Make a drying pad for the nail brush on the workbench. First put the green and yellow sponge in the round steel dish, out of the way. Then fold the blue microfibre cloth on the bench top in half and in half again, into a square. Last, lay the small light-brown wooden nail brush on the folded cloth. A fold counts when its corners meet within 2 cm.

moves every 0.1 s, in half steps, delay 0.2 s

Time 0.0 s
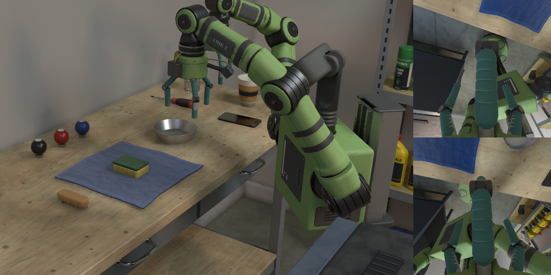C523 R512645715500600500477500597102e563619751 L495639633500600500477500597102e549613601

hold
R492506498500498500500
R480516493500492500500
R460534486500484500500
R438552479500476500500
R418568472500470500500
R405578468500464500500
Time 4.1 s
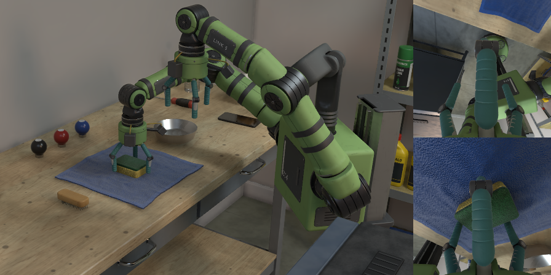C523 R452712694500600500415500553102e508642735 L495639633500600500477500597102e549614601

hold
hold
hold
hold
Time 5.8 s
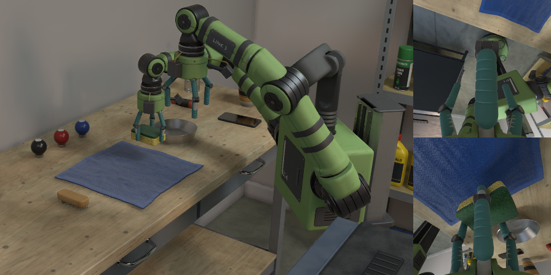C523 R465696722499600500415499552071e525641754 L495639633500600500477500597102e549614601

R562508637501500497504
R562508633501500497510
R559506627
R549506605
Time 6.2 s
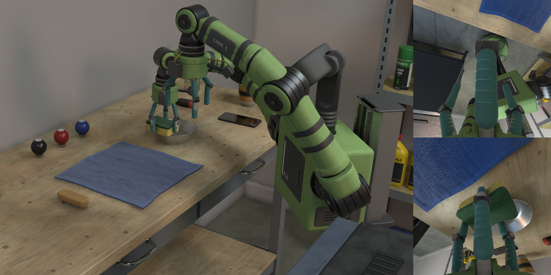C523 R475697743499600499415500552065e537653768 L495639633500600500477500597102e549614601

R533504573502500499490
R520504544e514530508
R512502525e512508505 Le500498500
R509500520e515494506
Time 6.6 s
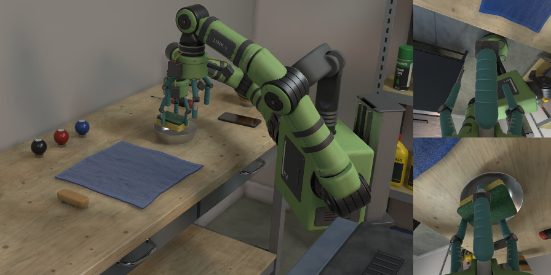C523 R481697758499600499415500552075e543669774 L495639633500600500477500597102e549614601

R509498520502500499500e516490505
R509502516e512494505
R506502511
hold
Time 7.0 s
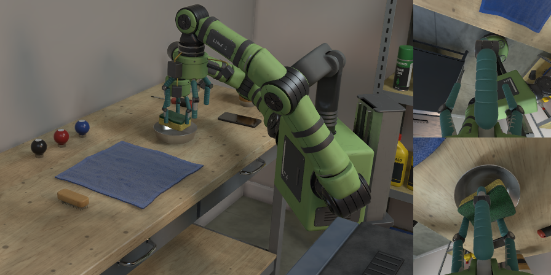C523 R483697762500600500415500552066e545670774 L495639633500600500477500597102e549614601

hold
hold
hold
R500516500
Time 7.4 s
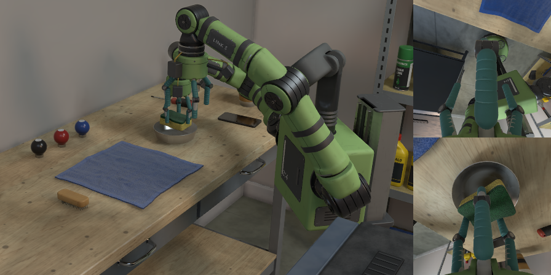C523 R484698762500600500415500552066e546670774 L495639633500600500477500597102e549613601

R501534497
R501558497
R503570496
R502566499
R502554499
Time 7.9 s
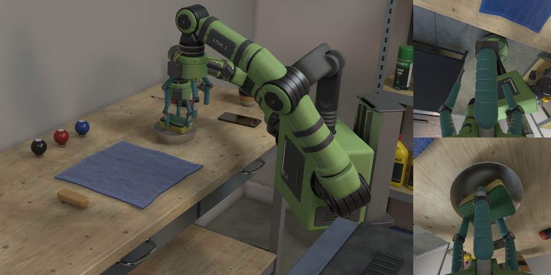C523 R484702762500600501415500552066e549666775 L495639633500600500477500597102e549613601

R500534500
hold
R500512500
hold
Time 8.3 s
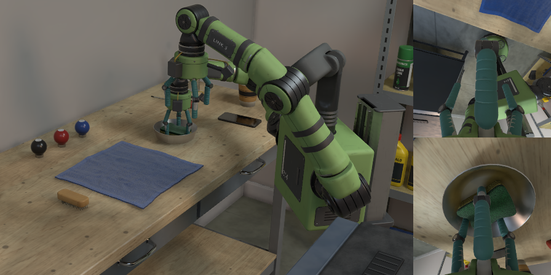C523 R484710762500600500415500552067e552663775 L495639633500600500477500597102e549613601

hold
hold
R500508500499500498516 L498500501500500500460
L498500501500500500460
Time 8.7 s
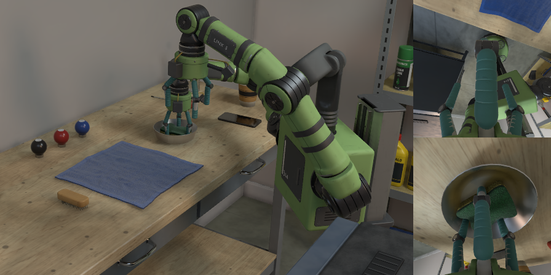C523 R484711762500600500415500552067e552663775 L495639633500600500477500597102e549613601

L498500501500500500460
R500500500500500500500 L500500500500500500460
L502500499500500500472
hold
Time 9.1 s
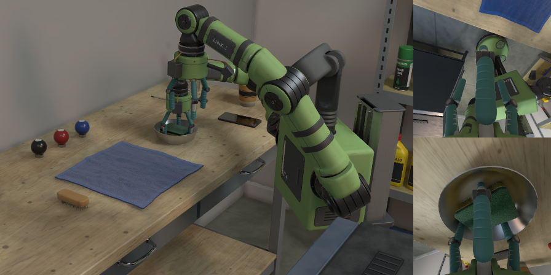C523 R484712762500600500415500552083e552663775 L494639633500600500477500597067e549613601

hold
hold
R500498500 L498502501500502500500
R500484500 L493516504500510500500
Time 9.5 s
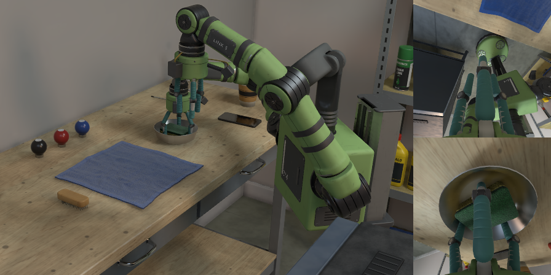C523 R484712762500600500415500552083e552663775 L495639633500600500477500597040e549613601

R500466500 L487534505500522500500e483512482
R498438501 L478556510500534500500e469522469
R499418498e479506495 L472570511500544500500e463528466
R502404492e482480492 L468576513500548500500
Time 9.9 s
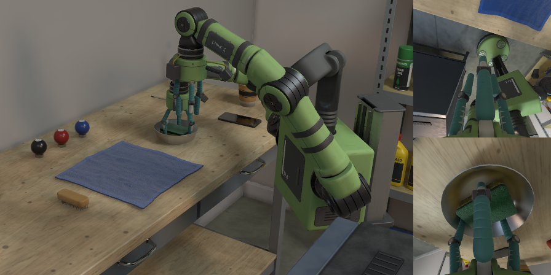C523 R484710762500600500415500552083e552663775 L494641634500600500481500598040e548614601

R507402480e497438486 L468580513500552500500
R518420449e513414482 L468580513500552500500
R526444415e527394474 L469582515500552500500
R536468387e530402472 L468582513500552500500
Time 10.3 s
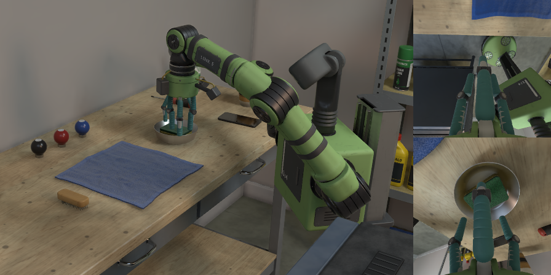C523 R484696761500600500415500552083e549662774 L489652635500600500505500600040e543618596

R541484375e522422474 L467582511500552500500
R543498371e511444478 L468582513500552500500
R545506370 L468582516500552500500
R545514370 L468582516501552502500
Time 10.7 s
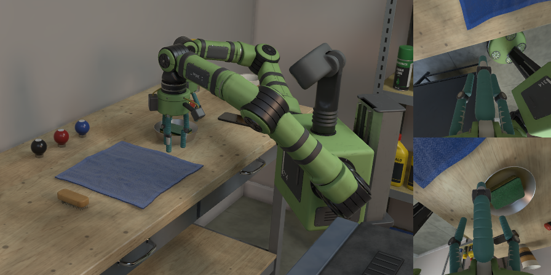C523 R489689744500600501415499552083e553646770 L484666637500600500536500593040e537623594

R545520370 L467582514500552500500
R543526371e476464472 L468582513500552500500
R542532374e472458465 L468582513500552500500
R542536381 L467582514500552500500
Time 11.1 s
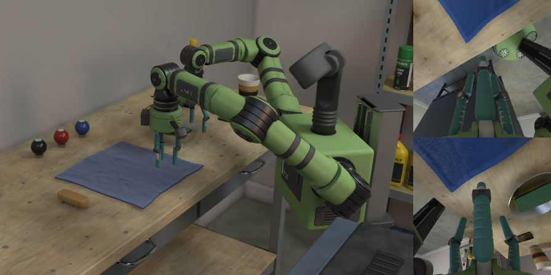C523 R496691724500600501415499552083e552639766 L479679640500600500561500580040e532629594

R538536390 L467580514501550502500
R531530412 L472570511501544502500
R523522435 L478558510501538502500e481530511
R513512461 L485538506500524500500
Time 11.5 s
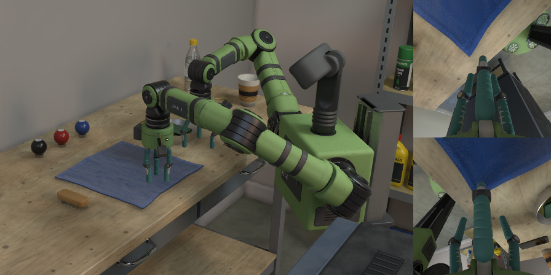C523 R502696706500600501415499552083e547632760 L474692642500600500580500560040e526637595

R505506481 L491520505500514500500
hold
hold
hold
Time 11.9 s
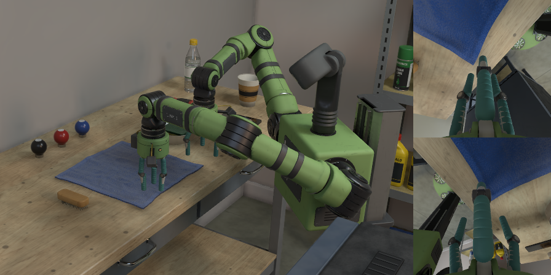C523 R504698700500600501415500552083e545627755 L471698643500600500587500549040e524641597

hold
R498516501500504500460 L498516501500494500500
R498534501500508500460 L496534505500486500500
R496552500500512500460 L493554504500480500500
R494562501500514500500 L491562505500476500500
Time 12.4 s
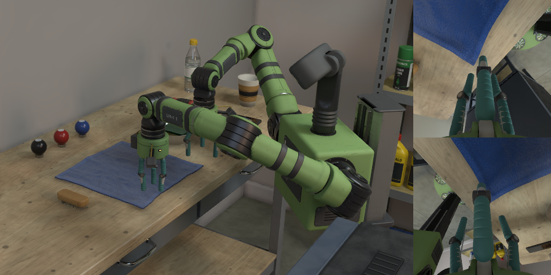C523 R504699700500600500415500553073e544628755 L471699643500600500587500549040e524641597

R496558500 L493558504
R498548501 L495550503500488500500
R500538500 L499540503
R500532500 L500532500
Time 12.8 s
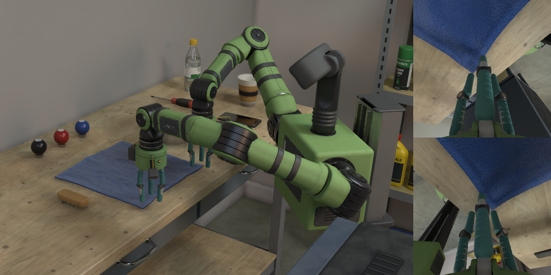C523 R503708700500600500419500558040e541628755 L470708644500600500581500558040e522645597

R500522500 L500522500
hold
R500506500
R500506500500502500500
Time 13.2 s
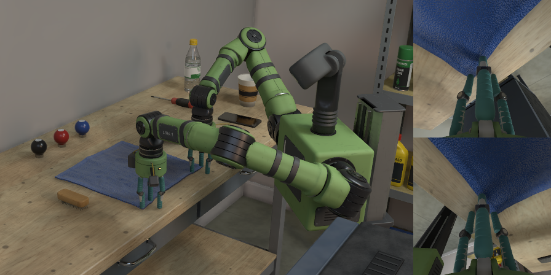C523 R504712700500600500419500558040e539629754 L470712644500600500580500560040e521648597

hold
hold
hold
R498506501499500498460 L500506500500500500490
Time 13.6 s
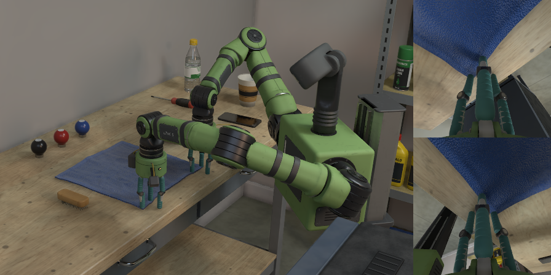C523 R504712700499600500419499559040e539629754 L470712644500600500580500560040e521648596

L500508500500500500490
L500508500499500498490
R500508500 L499508498499500498490
L499508498499500498490
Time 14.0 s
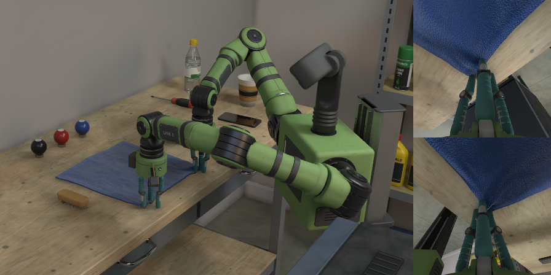C523 R503713700499600500419500559005e539629754 L470712644499600501580500560029e521648596

R501506502 L499508498497500499490
L498508496497500499491
L498508496497500499494
L499508494497500499495
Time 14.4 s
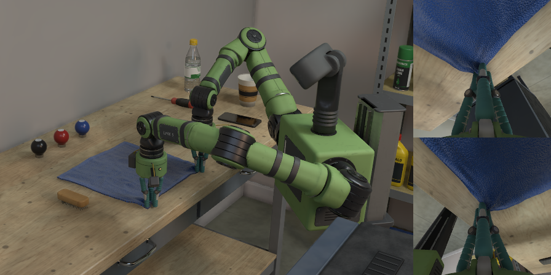C523 R503713700499600500419500559004e538629754 L470713645500600501580500560011e521648596

hold
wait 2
R506492499 L504492491e505488497
R512478493 L511478487e511476491
R524460485 L522460481e517464481
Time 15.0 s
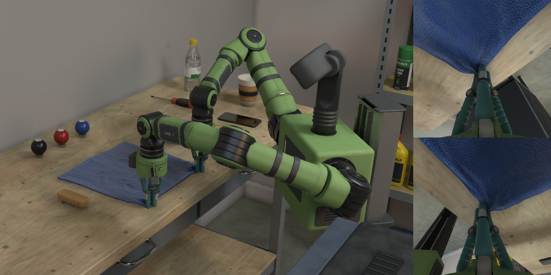C523 R503713700499600499419500559004e539629754 L470713645499600501580500560006e521648596

R536446478 L533446477500500500490e524454469
R552438469 L549436468
R566436462 L563434461
R574438457e531474490 L572436453
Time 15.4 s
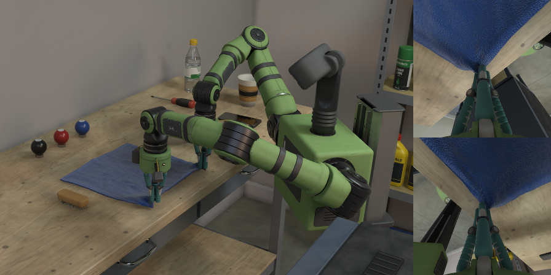C523 R505708698500600499419500559004e541628754 L473709643500600500580500559005e523644594

R581438456e525480491 L577436449
R584438454e515488494 L580436447
R584438454e515484490 L581436448
R582440455e508486486 L579438449
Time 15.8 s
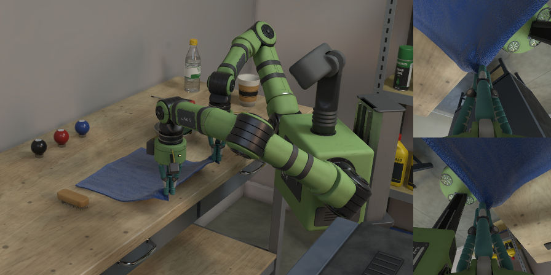C523 R517697690499600499419500559004e546624752 L484698636499600501580500559005e529635584

R577444457e501488486 L574442452
R566454466e493492488 L562452459
R550464475e494492489 L547464469
R532478487e496494493 L528478480
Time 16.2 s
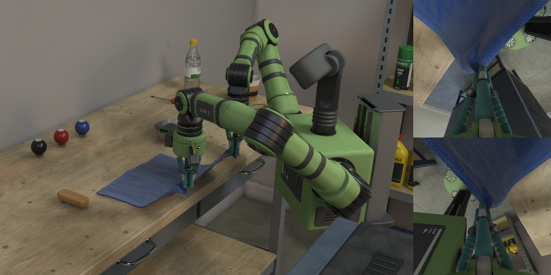C523 R529688683499600500419499559004e548621750 L496688629500600501580500559005e538628574

Re500496496 L515488490497500499500
hold
hold
hold
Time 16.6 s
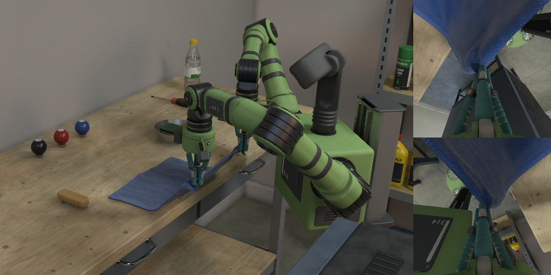C523 R534685680500600499419500559004e547620749 L501685626500600501580500559005e543625570

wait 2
R488500511 L485500506
R470500521 L468500516501500502500
R442500539 L440500533502500504500
R418502554 L417500548
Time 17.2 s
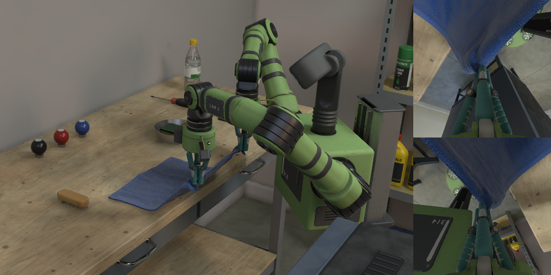C523 R533685681500600499419500559004e547620749 L501685626500600500580500559005e543625570

R400506567 L399506561501500506500
R392514573 L389514568502500508500e443532595
R394526572 L393526566502500508500e447540593
R398538568 L400536562503500510500e451546589
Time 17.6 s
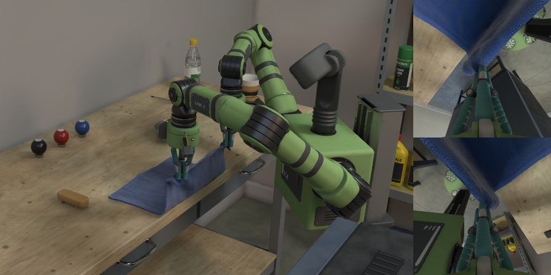C523 R523685687500600499419501559004e544626754 L491685632499600502580500559005e536628578

R407552563 L407550556e454556582
R414562559 L413560550504500507500e457560576
R419570556 L417568548504500507500
R422572552 L420570546504500507500
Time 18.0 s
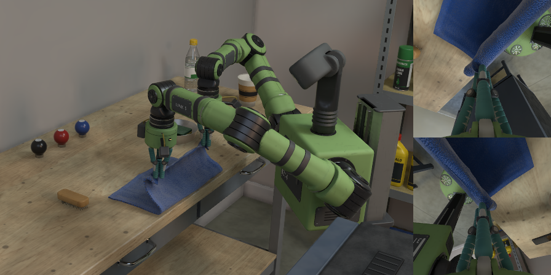C523 R505691698501600499419501559004e539635759 L474691643495600503580502559005e528635592

R430566548 L429566541502500508500
R443558541 L440558536
R456548531 L453548526
R470540524 L465538519
